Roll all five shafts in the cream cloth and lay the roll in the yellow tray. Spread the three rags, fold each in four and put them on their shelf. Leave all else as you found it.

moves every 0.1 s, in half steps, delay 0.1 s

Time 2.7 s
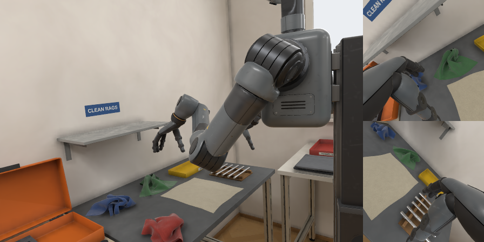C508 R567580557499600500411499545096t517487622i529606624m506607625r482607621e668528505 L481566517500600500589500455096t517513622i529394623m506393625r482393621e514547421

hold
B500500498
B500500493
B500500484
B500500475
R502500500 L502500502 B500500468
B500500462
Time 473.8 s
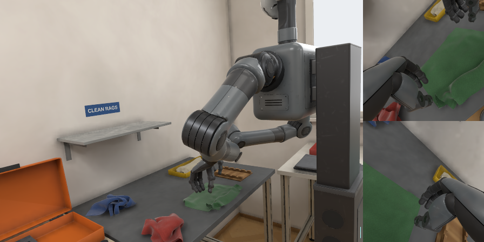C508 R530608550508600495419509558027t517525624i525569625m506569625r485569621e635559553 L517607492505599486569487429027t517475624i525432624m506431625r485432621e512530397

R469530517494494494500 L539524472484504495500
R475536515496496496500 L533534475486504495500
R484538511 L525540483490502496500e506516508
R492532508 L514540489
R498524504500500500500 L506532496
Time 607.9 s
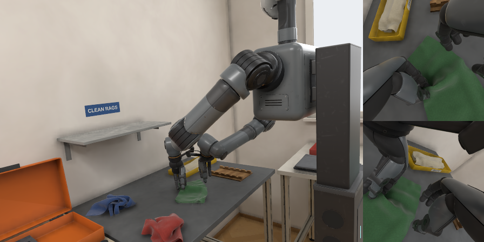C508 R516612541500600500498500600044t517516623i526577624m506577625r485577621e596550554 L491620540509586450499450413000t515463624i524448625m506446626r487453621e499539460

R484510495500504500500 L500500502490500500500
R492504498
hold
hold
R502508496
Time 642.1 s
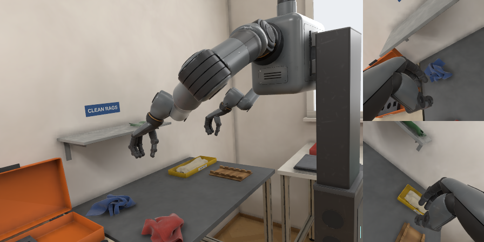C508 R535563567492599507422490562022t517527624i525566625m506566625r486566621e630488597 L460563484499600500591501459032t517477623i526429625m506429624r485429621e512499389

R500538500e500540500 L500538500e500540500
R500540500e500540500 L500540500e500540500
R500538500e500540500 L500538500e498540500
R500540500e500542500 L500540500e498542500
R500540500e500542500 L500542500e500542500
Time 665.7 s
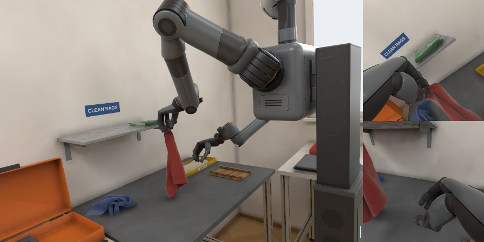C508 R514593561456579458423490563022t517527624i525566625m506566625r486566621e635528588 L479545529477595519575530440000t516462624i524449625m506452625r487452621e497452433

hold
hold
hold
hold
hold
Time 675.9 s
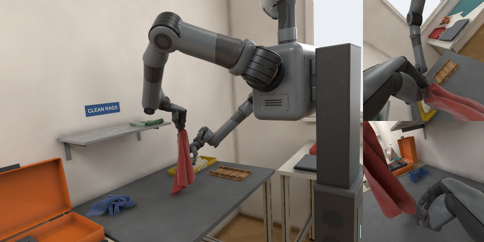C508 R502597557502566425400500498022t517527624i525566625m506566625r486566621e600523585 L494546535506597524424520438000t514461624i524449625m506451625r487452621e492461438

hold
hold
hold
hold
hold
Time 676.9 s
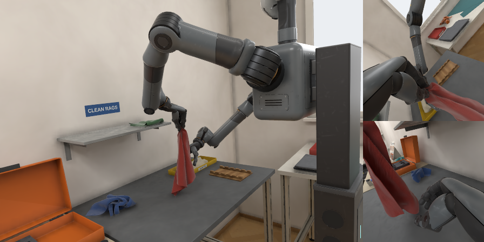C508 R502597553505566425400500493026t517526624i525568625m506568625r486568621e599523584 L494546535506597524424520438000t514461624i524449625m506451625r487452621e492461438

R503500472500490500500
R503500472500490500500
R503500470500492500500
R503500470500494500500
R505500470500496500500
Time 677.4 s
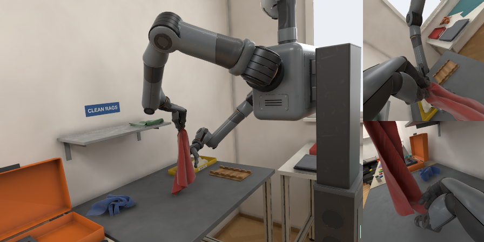C508 R503597545511566426401500485026t517525624i525568625m506568625r486568621e598523584 L494546535506597524424520438000t514461624i524449625m506451625r487452621e492461438

R505500472500496500500
R507500470
R505500470
R505502472
R505500476
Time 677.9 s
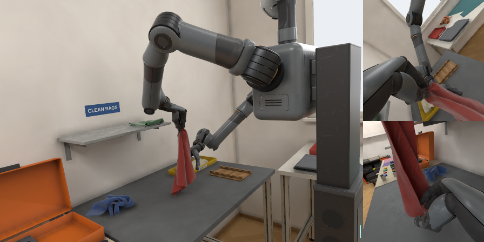C508 R505597537512566426401500483026t517525624i525568625m506568625r486568621e598523584 L494546535506597524424520438000t514461624i524449625m506451625r487452621e492461438

R503500486
hold
hold
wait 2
Rt500507500i500495500m500494500r500495500
hold
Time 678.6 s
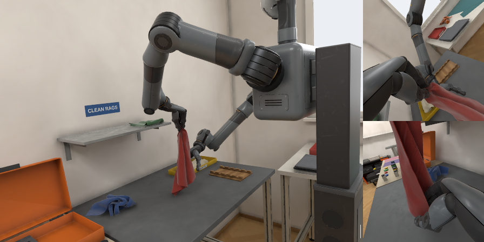C508 R505597536512566426401500483024t517527624i525567625m506567625r486567621e599523584 L494546535506597524424520438000t514461624i524449625m506451625r487452621e492461438

Rt500506500i499495500m500494500r500495500
Rt500506500i499495500m500494500r500495500
Rt500505500i499495500m500494500r500495500
Rt500506500i499494500m500494500r500495500
Rt500506500i499494500m500494500r500495500
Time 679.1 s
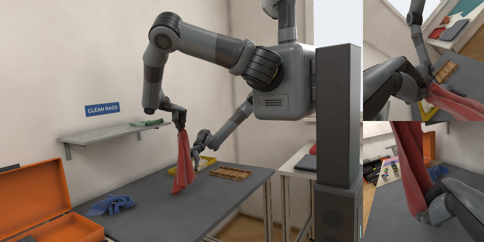C508 R505597536512566426401500483004t517537624i524558625m506556625r486559621e599523584 L494546535506597524424520438000t514461624i524449625m506451625r487452621e492461438

Rt500506500i499494500m500494500r500495500
Rt500506499i499494499m500493499r500494500
Rt500508499i499493499m500494499r501494500
Rt501510497m500496498r501494500
Rt503523492i499487495m500492496
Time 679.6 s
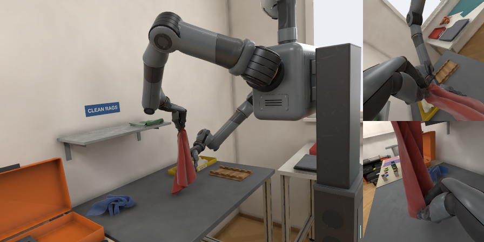C508 R505597536512566426401500483000t516539625i524554626m506552627r487550621e599523584 L494546535506597524424520438000t514461624i524449625m506451625r487452621e492461438

Rt505534484i498480491m500488493
Rt505537482i498479490m500486493
hold
Rt506535483
hold
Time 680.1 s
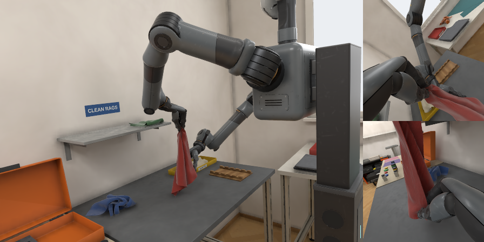C508 R505597536512566426401500483000t516541624i524551625m506553627r487548621e599523584 L494546535506597524424520438000t514461624i524449625m506451625r487452621e492461438

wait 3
R504496506502504500500 L498500500500494500500
R507494512504506502500 L496500500498488498500
R509490518506508502500 L494500500498480498500e504492492
R511488524510510502500 L492502500498474498500
R513484529512514505500 L490502500498472498500
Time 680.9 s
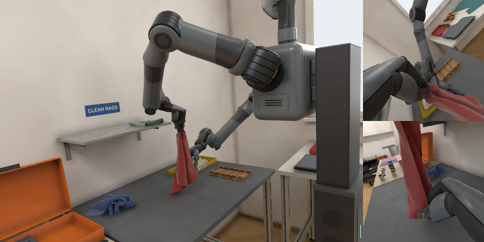C508 R506596539508569428401499488000t516541624i524551625m506553627r487548621e603521588 L493546535504597524432520430000t514461624i524449625m506451625r487452621e493459436

R515484531510514504500 L490502500496472498500
R513482531510514504500 L490502500496472498500
R511480530512514505500 L490502500498472496500
R511480528512516503500 L490504500498470496500
R509478526512516503500 L490504500498470498500
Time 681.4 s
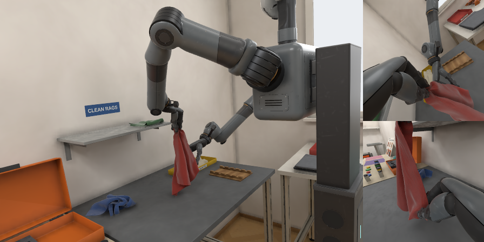C508 R509591548495577436400495502000t516541624i524551625m506553627r487548621e613515593 L490547535501598522454520413000t515461624i524449625m506451625r487452621e493459431

R509476526512514503500 L490502500498472498500
R509476526512514503500 L490502500500472496500
R507474526512516501500 L488502499500472496500
R505474524512516501500 L490504500498472496500
R503474524512514501500 L490502500498472496500
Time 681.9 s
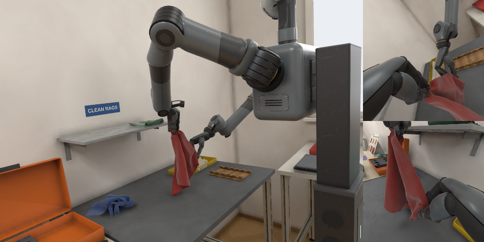C508 R511585555485583447402492516000t516541624i524551625m506553627r487548621e619505597 L486548534499598521480520404000t515461624i524449625m506451625r487452621e494460427

R503472522512514501500 L488502499500472498500
R503470522514516501500 L490502500500472498500
R503470522514516501500 L490504500498470496500
R501470520512514501500 L490502500500470496500
R499470520512514499500e482440501 L490502500502472496500
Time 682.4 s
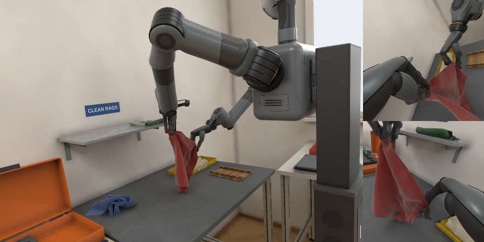C508 R512576562477589461405488530000t516541624i524551625m506553627r487548621e619492598 L483549534497598519510519402000t515461624i524449625m506451625r487452621e493463424

R497468518512516499500e480434497 L490504500502472496500e500496504
R497466518512516499500e482436493 L488504499500472496500e501486514
R497466518512516499500 L488502501500472496500
R497466516512516499500 L490504500500470496500
R495464516512516499500e488456491 L492502500500472498500e503486514
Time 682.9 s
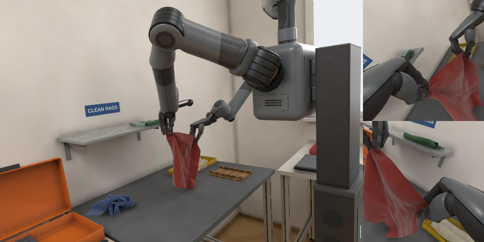C508 R511569567473593474410486541000t516541624i524551625m506553627r487548621e614476597 L480549534496598519534520408000t515460624i524449625m506452625r487452621e493461426

R495464514512516497500e488460490 L490502500502472498500e503482520
R493464512512516497500e488464490 L490502500502472496500
R491462512512516497500e488468490 L490504500502472496500
R490462512512516497500e485466487 L490504500502470498500
R490462510512516497500 L490504500502470498500
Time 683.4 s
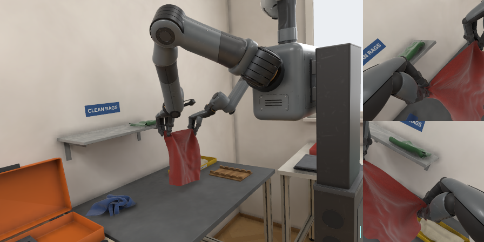C508 R509558572473596490418482554000t516541624i524551625m506553627r487548621e611466594 L477550534493598520560520423000t515460624i524449625m506452625r487452621e494458431

R492466508510516496500 L490504500502472498500
R492470506508514496500e487478487 L490502500502474498500
R492476504508510496500e490492494 L492502500500480498500
R496484504506506498500e496498498 L496500500500486498500
R498492502 L498500500500492500500
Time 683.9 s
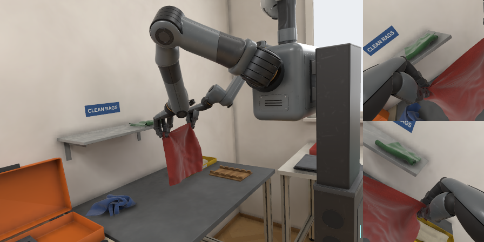C508 R507551574475597500423480561000t516541624i524551625m506553627r487548621e608461591 L475551534491598520576520438000t516460624i524449625m506452625r487452621e494458435

hold
R500498500
hold
hold
hold
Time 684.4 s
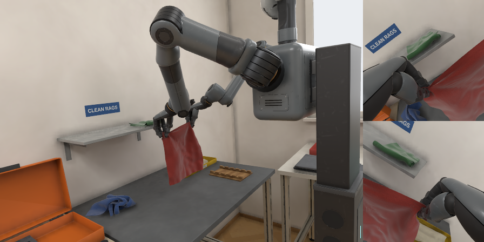C508 R507550574475597501424480561000t516541624i524551625m506553627r487548621e608461591 L475551534491598520576520438000t516460624i524449625m506452625r487452621e494458435

hold
hold
hold
hold
hold
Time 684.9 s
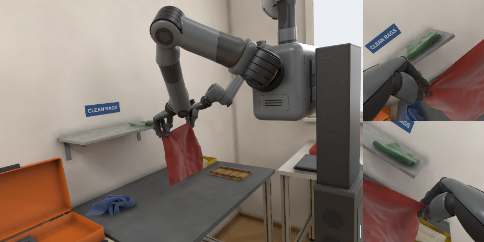C508 R507550574475597501424480561000t516541624i524551625m506553627r487548621e608461591 L475551534491598520576520438000t516460624i524449625m506452625r487452621e494458435

hold
hold
hold
Le494510492
hold
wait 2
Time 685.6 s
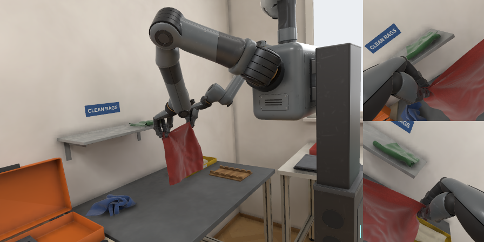C508 R507550574475597501424480561000t516541624i524551625m506553627r487548621e608461591 L475551534491598520576520438000t516460624i524449625m506452625r487452621e493459434

hold
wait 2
L500498500
R498500492 L498498492502500500500
R493500474502502502500 L497500476504500502500e503500476
R490500454506502504500 L494502458506500504500e508498462
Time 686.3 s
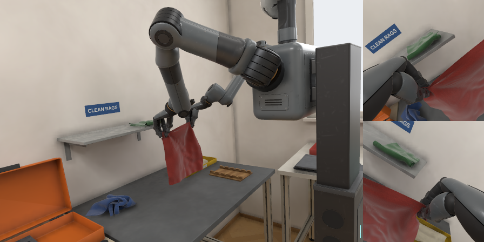C508 R506550572475597501424479562000t516541624i524551625m506553627r487548621e606461591 L474551532490597521576521439000t516460624i524449625m506452625r487452621e493459432

R485500435508500504500 L491500440508500506500e510500444
R481500425508500506500 L489502429508500506500e513504434
R481500421508500506500 L489502427508500506500e517508429
R483502423508500506500 L489502429508500506500e521518421
R483502425508500506500 L489502429508500506500e526532411
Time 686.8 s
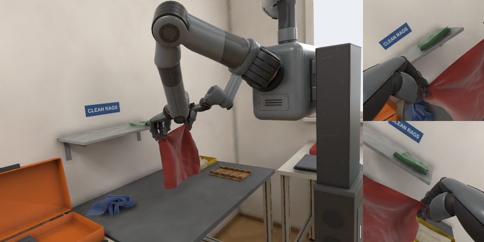C508 R502550555470595508425472560000t516541624i524551625m506553627r487548621e592463585 L471551516484595527575530440000t516460624i524449625m506452625r487452621e498461413

R485502425508500506500 L491502430508500506500
R489504423506500506500 L495504430506500506500
R491504422506500506500 L497506430506500506500
R493504422506502506500e444518456 L499504430506500506500
R495504424506500506500e446516452 L495504428506498506500
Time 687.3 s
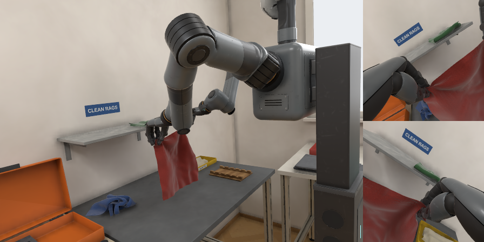C508 R499551535464592514427463558000t516541624i524551625m506553627r487548621e577468575 L469553497479592533572538442000t516461624i524449625m506452625r487452621e514484383

R497506426504500506500e450518450 L495504428504498504500
R496506444502500506500 L494504448502500504500e574542459
R495506484502500502500 L493506486
R493506524500500498500 L493506528500500498500
R493506560496500496500 L494506558496500494500
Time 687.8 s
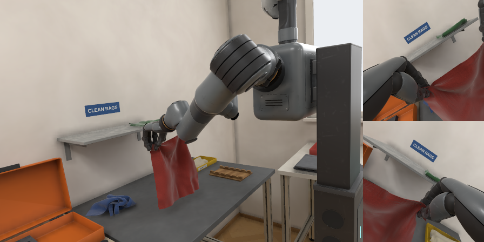C508 R497553522461591517429459557000t516541624i524551625m506553627r487548621e570471569 L468554485476590535571542443000t516461624i524449625m506452625r487452621e525492376

R495506572494500496500 L493504568494500494500
R497502562494500496500e533486531 L496502558496500496500
R500500550496500496500 L498500546498500496500
R500498542498500496500 L498500536498498496500e452476546
R500500540 L495500534498498498500e465506533
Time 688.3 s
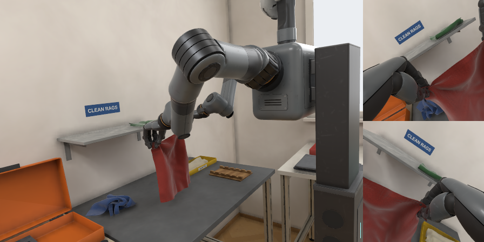C508 R496554538465593513428464559000t516541624i524551625m506553627r487548621e579469577 L467555500480592533573536442000t516461624i524449625m506452625r487452621e506483390

R500500544498500498500 L496498540498500498500e475542521
R500500546 L498498544498500498500e479562513
R500500552498500496500 L500498552498500498500e477574523
R503498564496500496500 L499496562496502498500e470574537
R505496574 L499496570496502496500
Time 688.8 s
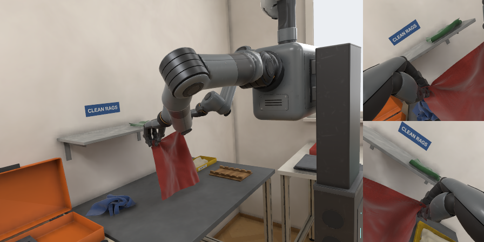C508 R496554550468594511426467559000t516541624i524551625m506553627r487548621e587467583 L466555512482594530574533442000t516460624i524449625m506452625r487452621e499499396

R505498578498500498500e543490524 L497496572498500496500
R503498568498500496500 L499496564498500498500
R502496552 L500496548
R501498530498500498500 L499496528500500500500
hold
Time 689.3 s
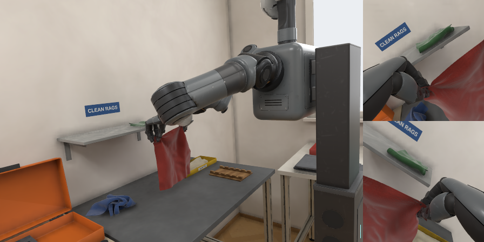C508 R497553568470595509426471560000t516541624i524551625m506553627r487548621e595466588 L465554529485595528575530440000t516460624i524449625m506452625r487452621e493512409

R502498500
hold
hold
hold
hold
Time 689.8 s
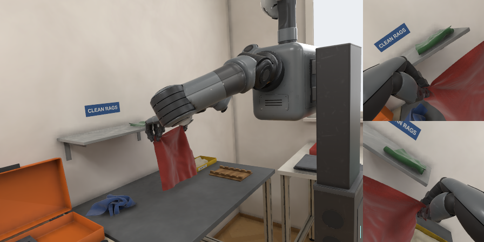C508 R497553568470595509425471560000t516541624i524551625m506553627r487548621e596465588 L465554529485595528575530440000t516460624i524449625m506452625r487452621e493512409

hold
hold
hold
hold
R500500500
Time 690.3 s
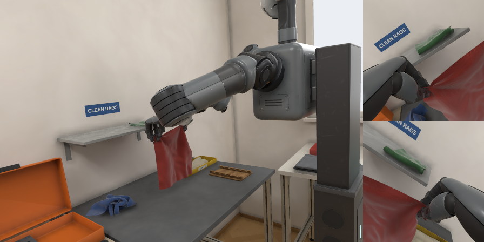C508 R497553568470595509425471560000t516541624i524551625m506553627r487548621e596465588 L465554528485595528575530440000t516460624i524449625m506452625r487452621e493512409

hold
hold
hold
hold
hold
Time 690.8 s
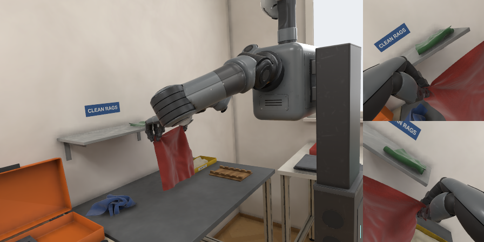C508 R497553568470595509425471560000t516541624i524551625m506553627r487548621e596465588 L465554529485595528575530440000t516460624i524449625m506452625r487452621e493512409

hold
hold
hold
hold
hold
